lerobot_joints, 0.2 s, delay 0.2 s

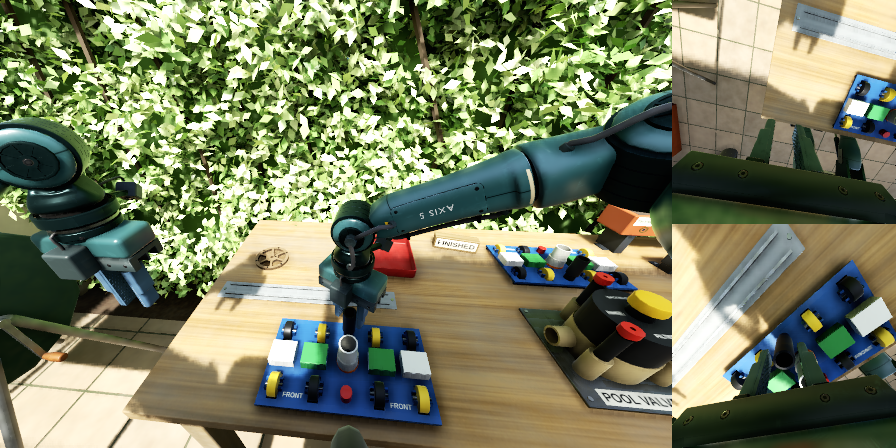R joints 115 12 -118 104 -69 64 112, 396 -10 77, 1 0 -100, -52 -85 -1, 37. L joints 121 76 -100 126 108 -102 -131, 330 310 193, -1 0 -100, -3 -100 0, 26. Torso joints 291. Base. Camera 119 4 461, 85 4 -53, 5 -100 0
{"right_j1.pos": 115.2, "right_j2.pos": 12.1, "right_j3.pos": -118.0, "right_j4.pos": 103.7, "right_j5.pos": -69.3, "right_j6.pos": 64.0, "right_j7.pos": 112.2, "right_grip.pos": 33, "left_j1.pos": 121.4, "left_j2.pos": 75.8, "left_j3.pos": -100.2, "left_j4.pos": 125.6, "left_j5.pos": 108.4, "left_j6.pos": -102.3, "left_j7.pos": -130.8, "left_grip.pos": 23, "t1.pos": 291.2, "forward.pos": 0.0, "left.pos": 0.0, "turn_left.pos": 0.0}

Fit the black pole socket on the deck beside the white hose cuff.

{"right_j1.pos": 118.2, "right_j2.pos": 14.4, "right_j3.pos": -115.6, "right_j4.pos": 104.4, "right_j5.pos": -66.4, "right_j6.pos": 67.5, "right_j7.pos": 110.6, "right_grip.pos": 33, "left_j1.pos": 121.4, "left_j2.pos": 75.7, "left_j3.pos": -100.2, "left_j4.pos": 125.6, "left_j5.pos": 108.4, "left_j6.pos": -102.3, "left_j7.pos": -130.8, "left_grip.pos": 23, "t1.pos": 291.2, "forward.pos": 0.0, "left.pos": 0.0, "turn_left.pos": 0.0}
